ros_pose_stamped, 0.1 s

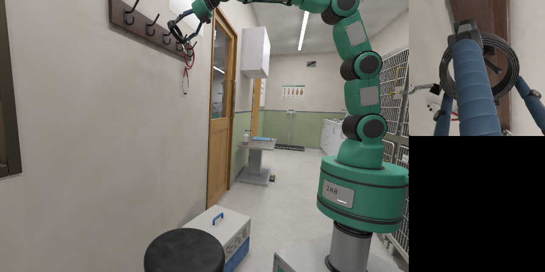R 798 -515 1524, 61 -62 -50, 68 9 72, 110. Camera 1095 588 1148, -39 -91 -15, -92 39 3
pose: {position: {x: 0.7981, y: -0.5152, z: 1.5242}, orientation: {x: 0.672, y: 0.545, z: 0.048, w: 0.499}}
gripper: {position: 0.1103}

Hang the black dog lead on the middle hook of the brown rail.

pose: {position: {x: 0.8082, y: -0.5256, z: 1.5068}, orientation: {x: 0.661, y: 0.537, z: 0.049, w: 0.521}}
gripper: {position: 0.0950}
